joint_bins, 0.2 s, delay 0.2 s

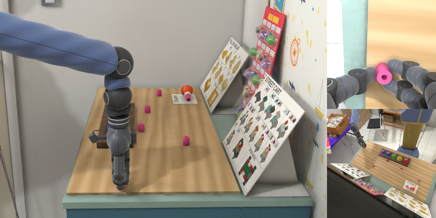R joints 104 86 -123 101 -69 0 27, 550 -715 36, 2 5 -100, 22 97 5, 10, tips 0 -18 175, 15 17 178, -15 12 177. Torso joints 780. Base. Camera 316 -2031 695, 25 92 -31, 96 -26 1

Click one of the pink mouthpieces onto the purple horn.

130 127 133 136 121 127 137 0 128 128 128 128 128 128 128 128 128 128 128 128 128
